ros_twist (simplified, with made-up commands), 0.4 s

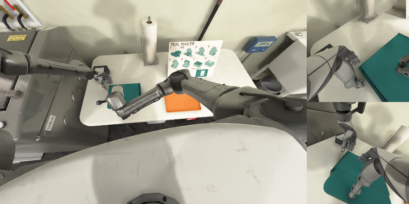R 513 156 874, 12 19 -97, 99 -13 10, 104, tips 9 -11 132, 25 110 135, 7 113 135, -11 113 132. L 657 226 842, -36 -13 -92, -88 38 29, 59, tips 12 -13 134, 25 -89 136, 7 -89 135, -11 -89 131. Base. Head -13 64. Camera 118 -13 1505, 43 -10 -90, -23 -97 0

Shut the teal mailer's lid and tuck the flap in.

right_twist: {linear: {x: -0.001, y: -0.001, z: -0.001}, angular: {x: 0.00, y: 0.00, z: 0.00}}
right_gripper: {position: 0.104}
right_thumb: {thumb_x: -0.003, thumb_y: -0.005, thumb_z: -0.003}
right_index: {index_x: 0.000, index_y: 0.000, index_z: 0.000}
right_middle: {middle_x: 0.000, middle_y: 0.000, middle_z: 0.000}
right_ring: {ring_x: 0.000, ring_y: 0.000, ring_z: 0.000}
left_twist: {linear: {x: -0.014, y: -0.022, z: -0.041}, angular: {x: -0.02, y: 0.01, z: -0.02}}
left_gripper: {position: 0.060}
left_thumb: {thumb_x: 0.000, thumb_y: 0.000, thumb_z: 0.000}
left_index: {index_x: 0.000, index_y: 0.000, index_z: 0.000}
left_middle: {middle_x: 0.000, middle_y: 0.000, middle_z: 0.000}
left_ring: {ring_x: 0.000, ring_y: 0.000, ring_z: 0.000}
cmd_vel: {linear: {x: 0.000, y: 0.000}, angular: {z: 0.000}}
head: {pan: 0.00, tilt: 0.00}
